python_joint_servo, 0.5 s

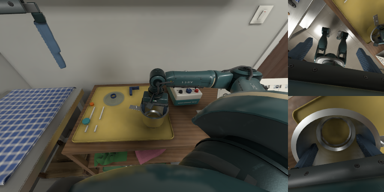R joints 60 71 -69 124 -102 88 94, 360 -293 877, 1 1 -100, 68 73 1, 96. L joints 141 19 -100 91 138 -97 71, 351 33 1225, 0 0 -100, 0 -100 0, 110. Torso joints 376. Base. Head -35 42. Camera 98 -48 1310, 61 -43 -67, -57 -82 0
right.servo_j([1.040, 1.240, -1.207, 2.164, -1.788, 1.537, 1.645])
right.gripper.move(0.096)
left.servo_j([2.463, 0.323, -1.749, 1.584, 2.413, -1.693, 1.238])
left.gripper.move(0.110)
torso.move(0.376)
base.move(0.000, 0.000, 0.000)
head.move(-0.609, 0.733)

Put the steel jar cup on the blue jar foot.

right.servo_j([1.108, 1.342, -1.136, 2.076, -1.661, 1.599, 0.869])
right.gripper.move(0.110)
left.servo_j([2.463, 0.324, -1.749, 1.586, 2.412, -1.692, 1.238])
